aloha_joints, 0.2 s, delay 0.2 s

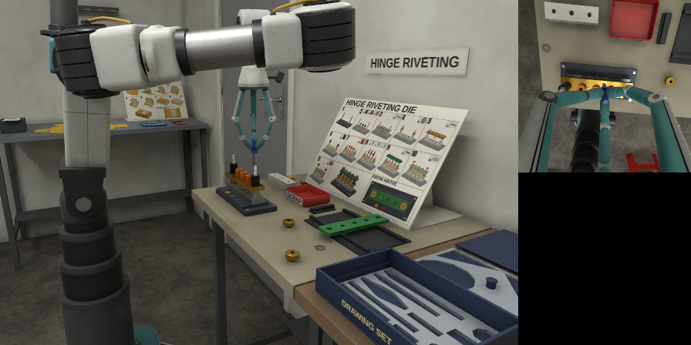R joints 102 34 -84 113 -82 96 12, 424 -40 162, 1 1 -100, -39 -92 -2, 5, tips 0 -8 199, 8 5 199, -9 5 199. Torso joints 280. Base. Camera 28 -931 356, 40 88 -27, 91 -42 0
[1.776, 0.599, -1.462, 1.964, -1.437, 1.680, 0.204, 0.03, 0.000, -0.008, 0.199, 0.008, 0.005, 0.199, -0.009, 0.005, 0.199, 0.280, 0.000, 0.000, 0.000]

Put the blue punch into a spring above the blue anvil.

[1.762, 0.646, -1.459, 2.039, -1.432, 1.681, 0.196, 0.00, 0.000, -0.001, 0.196, -0.002, -0.001, 0.196, 0.000, 0.000, 0.195, 0.280, 0.000, 0.000, 0.000]
